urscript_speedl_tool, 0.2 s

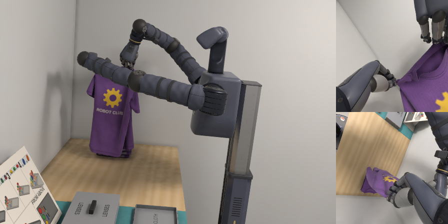R -170 209 1987, -1 70 71, -42 64 -64, 0, tips 15 37 125, 20 52 126, 4 48 126, -13 47 122, -28 49 109. L -360 234 1985, -1 71 70, 6 70 -71, 0, tips 14 -45 125, 19 -56 127, 4 -45 124, -13 -47 121, -28 -49 110. Base. Camera 1536, 2 21 98, 100 -9 0

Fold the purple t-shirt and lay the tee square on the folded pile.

speedl(in_tool([0.000, 0.000, 0.000, 0.00, 0.00, 0.00]), a=5) # right
rq_move(255) # right
set_thumb([0.000, 0.000, 0.000]) # right
set_index([0.000, 0.000, 0.000]) # right
set_middle([0.000, 0.000, 0.000]) # right
set_ring([0.000, 0.000, 0.000]) # right
set_little([0.000, 0.000, 0.000]) # right
speedl(in_tool([0.000, 0.000, 0.000, 0.00, 0.00, 0.00]), a=5) # left
rq_move(255) # left
set_thumb([0.000, 0.000, 0.000]) # left
set_index([0.000, 0.000, 0.000]) # left
set_middle([0.000, 0.000, 0.000]) # left
set_ring([0.000, 0.000, 0.000]) # left
set_little([0.000, 0.000, 0.000]) # left
set_base([0.000, 0.000, 0.00])
